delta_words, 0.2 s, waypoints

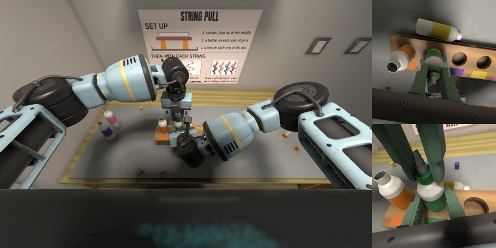R -35 456 359, -24 45 86, 96 1 27, 37. L -35 400 365, -1 100 1, 100 1 -9, 23. Base. Head 0 50. Camera 1408, 0 77 64, 100 0 0

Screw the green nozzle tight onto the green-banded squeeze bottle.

R left 2 tipaway 0 close 5 L right 2 near 2 cw 27 close 5 B501500500
